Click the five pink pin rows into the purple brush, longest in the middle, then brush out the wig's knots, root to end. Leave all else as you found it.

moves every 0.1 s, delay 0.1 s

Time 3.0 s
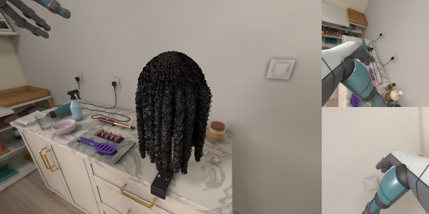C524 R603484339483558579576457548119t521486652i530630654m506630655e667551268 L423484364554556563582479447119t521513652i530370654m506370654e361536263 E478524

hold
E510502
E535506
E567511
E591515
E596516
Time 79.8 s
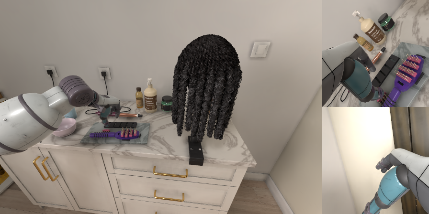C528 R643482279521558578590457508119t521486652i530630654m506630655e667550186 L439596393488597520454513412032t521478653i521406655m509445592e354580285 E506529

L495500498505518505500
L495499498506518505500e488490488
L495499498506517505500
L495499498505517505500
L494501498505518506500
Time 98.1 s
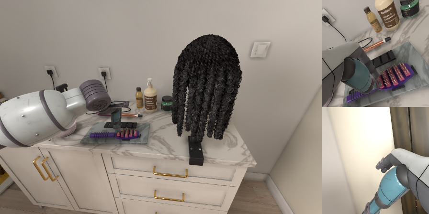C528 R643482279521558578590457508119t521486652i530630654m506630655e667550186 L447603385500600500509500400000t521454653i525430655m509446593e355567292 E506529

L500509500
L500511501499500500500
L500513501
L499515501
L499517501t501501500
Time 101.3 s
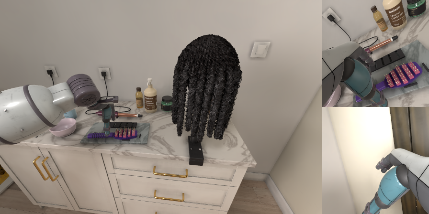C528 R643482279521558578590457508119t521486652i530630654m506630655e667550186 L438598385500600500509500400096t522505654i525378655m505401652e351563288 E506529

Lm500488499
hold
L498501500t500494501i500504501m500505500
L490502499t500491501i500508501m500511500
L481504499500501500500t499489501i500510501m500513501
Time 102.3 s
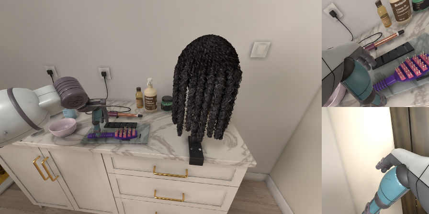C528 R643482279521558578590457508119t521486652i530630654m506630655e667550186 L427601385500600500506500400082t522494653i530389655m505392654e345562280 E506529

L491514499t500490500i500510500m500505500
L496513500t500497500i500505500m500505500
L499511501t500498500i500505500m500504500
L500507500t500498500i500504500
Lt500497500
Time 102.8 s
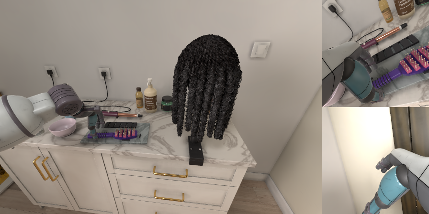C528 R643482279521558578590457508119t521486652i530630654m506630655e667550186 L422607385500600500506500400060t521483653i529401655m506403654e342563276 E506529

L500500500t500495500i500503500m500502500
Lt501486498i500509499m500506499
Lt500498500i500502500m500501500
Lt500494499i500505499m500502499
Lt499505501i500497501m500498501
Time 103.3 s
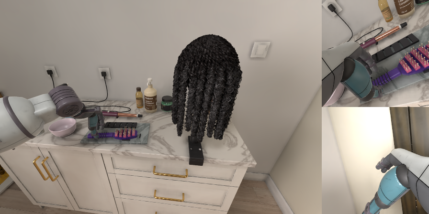C528 R643482279521558578590457508119t521486652i530630654m506630655e667550186 L422608385500600500506500400043t522472652i529410654m506409654e342564276 E506529

Li500497500
hold
hold
Lt500497500i500503500m500503500
L498501500t500494500i500505500m500506500
L496503499
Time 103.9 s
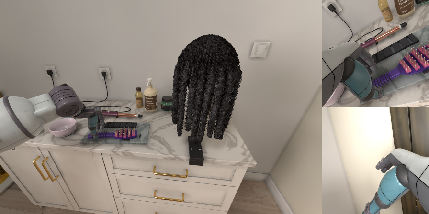C528 R643482279521558578590457508119t521486652i530630654m506630655e667550186 L422608385500600500506500400049t521476653i529407654m506407655e342564276 E506529

L495504499499500500500t500499500i501500500m500501500
L496504499t501490498i500506499m500504499e498496498
L498504500t500499500i500501500m500501500
L499505500t500496499i500502500m500503499
L499506499t500504501m500499500
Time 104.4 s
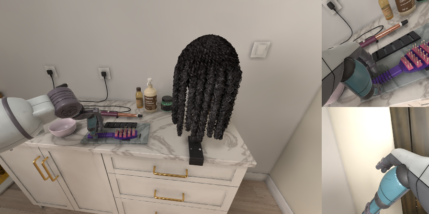C528 R643482279521558578590457508119t521486652i530630654m506630655e667550186 L421609385500600500506500400032t522467653i530414654m506414654e342563275 E506529

L499506500
L500505500
L500505500t500501500
L500505500
L500505500
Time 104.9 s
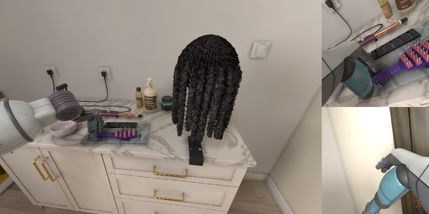C528 R643482279521558578590457508119t521486652i530630654m506630655e667550186 L420612384500600500505500400037t522471653i530414654m506413654e341563274 E506529

L500500500
hold
hold
hold
hold
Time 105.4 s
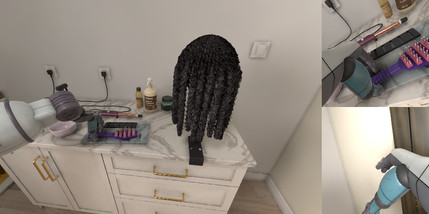C528 R643482279521558578590457508119t521486652i530630654m506630655e667550186 L420612385500600500506500400037t522471653i530414654m506413654e341564274 E506529

hold
L500500500500499501500
L500499500t500498500m500501500
Lt500495500i500504500m500505500
Lt500495500
Lt500495500i500504500m500505500
Lt500496500i500504500m500505500
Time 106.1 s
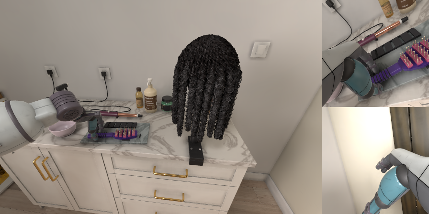C528 R643482279521558578590457508119t521486652i530630654m506630655e667550186 L420612384499600500506500400029t522467653i530417654m506417654e342564275 E506529

Lt500496500i500504500m500505500
Lt500496500i500504500m500505500
Lt500501500i500504500m500499500
Lt500499499i500499500m500501499
Lt501481494i500509497m500506497
Lt503464487i499520493m501512496
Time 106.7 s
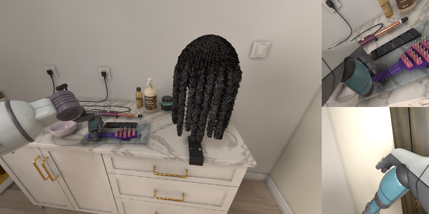C528 R643482279521558578590457508119t521486652i530630654m506630655e667550186 L420612385499600500506500400022t522465654i530422655m506421654e342564275 E506529

Lt506454479i499528488m501517493
Lt506456480
Lt506457480i501529488
L500499500
L500495500
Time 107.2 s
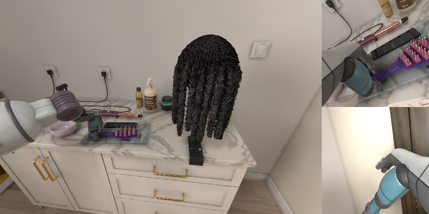C528 R643482279521558578590457508119t521486652i530630654m506630655e667550186 L420612385500600500506500400017t522460653i530422654m505422654e342564275 E506529

L500489499
L501481499
L500476499
L500477500
L500483500
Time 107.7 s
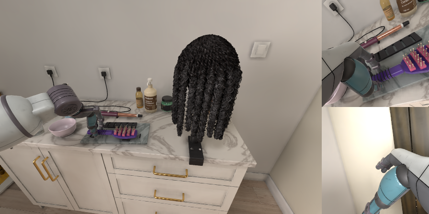C528 R643482279521558578590457508119t521486652i530630654m506630655e667550186 L420605384499600500507500400017t522461653i538425654m506422654e342562275 E506529

L500490500t506455478i491525488
hold
L500500500500500499500
hold
Lt506457480i497529487m502517492
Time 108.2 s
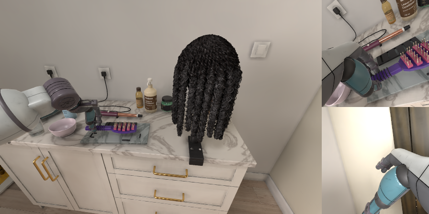C528 R643482279521559578590457508119t521486652i530630654m506630655e667550186 L420601384499600500506500400017t522460653i532423654m505422654e342561276 E506529

L500499500
R500497499 L500496500
R500493499e500495503 L500491500e502501500
R500487499e500490504 L500486500e503500499
R500482499e500484503 L500481500e504496499
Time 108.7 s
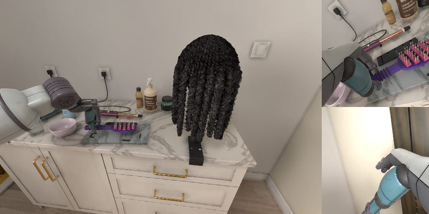C528 R643481279521559578590457508119t521486652i530630654m506630655e667549187 L420600385500600500506500400017t522460653i529422654m507423653e342562276 E506529

R500479499500500500500e500480501 L500478500501500500500e504492499
R500474499e500476502 L500473500e504489500
R500472500e501474502 L500471500e504488501
R500475500e500476502 L501474500e504489501
R499478500e500478500 L500478500e504488500
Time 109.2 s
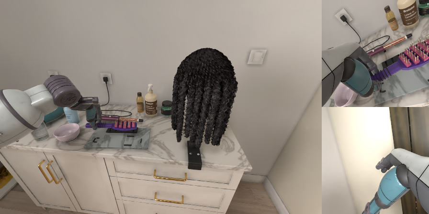C528 R644480281521558579590457508119t521486652i530630654m506630655e667549191 L421598387499600501506501400017t522460653i529422654m507423653e344569278 E506529

R499478500501500500500e500479499 L500478500e503485499
R500477500e500478499 L500477500e503483499
R500475499e500476499 L501474500m500516494e503483500
R500476499e500477499 L500475500e503484500
R500479499e500479499 L500478500e503485499
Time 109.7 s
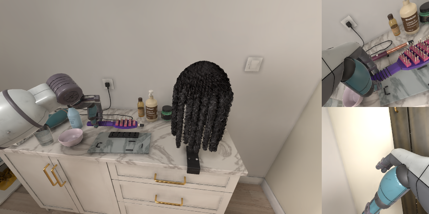C528 R644479283521558579590457507119t521486652i530630654m506630655e668549194 L421598390500600501506501400017t522460653i529422654m506423654e347573281 E506529

R500480499e500481498 L499480500e503484498
R499478499e500479498 L500476500501500499500e503482498
R500477499e500477497 L500476500e503482498
R500478499e500478497 L501477500e503482498
R500478499e500478497 L500477500e504481499
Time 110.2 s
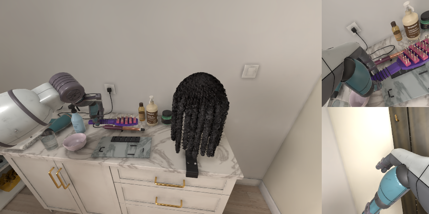C528 R644480286521558579590457508119t521486652i530630654m506630655e668549196 L421598394500600501506501400017t522460653i529422654m506424654e349576284 E506529

R500478499501500500500e499478496 L500477500e504481498
R500478499e499478495 L500477500e504481497
R500478499e499477495 L500477499e505481497
R500479500e499477495 L500478499e505481496
R499478500e499475494 L500478500e506481496
